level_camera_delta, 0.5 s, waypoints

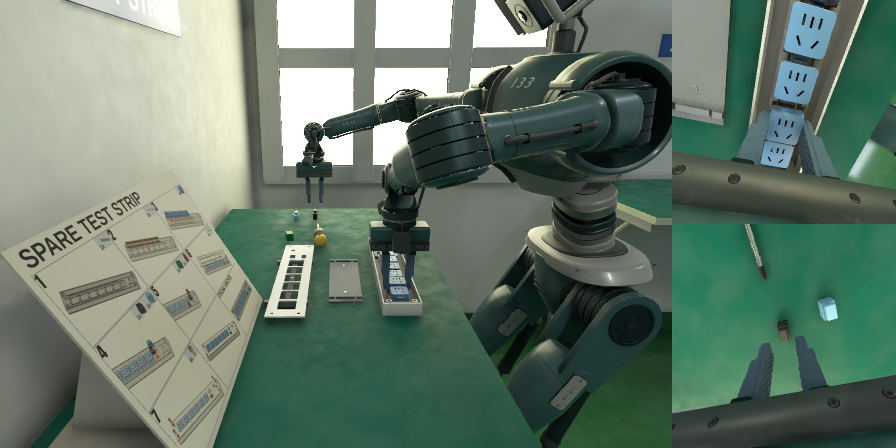R -68 337 1354, 0 100 0, -100 0 -3, 26. L 120 370 801, 0 100 0, 100 0 0, 33. Base. Camera 402, 0 30 96, 100 0 0

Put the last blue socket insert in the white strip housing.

R500500500 L500498502500500500467 B500500500
